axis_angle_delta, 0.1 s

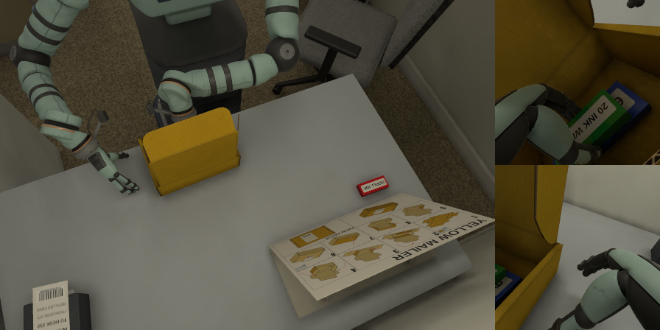R 438 -303 865, 0 50 -87, 100 -1 0, 81, tips 13 -11 103, 18 89 104, 4 90 106. L 423 -136 833, 0 0 -100, -100 -1 0, 41, tips 13 -10 104, 18 -63 105, 3 -64 104. Base. Camera 844 -183 1760, -33 19 -93, 36 93 6

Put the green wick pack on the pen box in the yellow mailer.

right position: 0.0 0.0 0.0; thumb: 0.0 0.0 0.0; index: 0.0 0.0 0.0; middle: -0.1 0.0 0.0
left position: 0.0 0.2 0.0; gripper: 2.6; thumb: 0.1 -0.9 -0.1; index: -0.1 0.6 -0.1; middle: 0.0 0.3 -0.1
base: 0.0 0.0 0.0
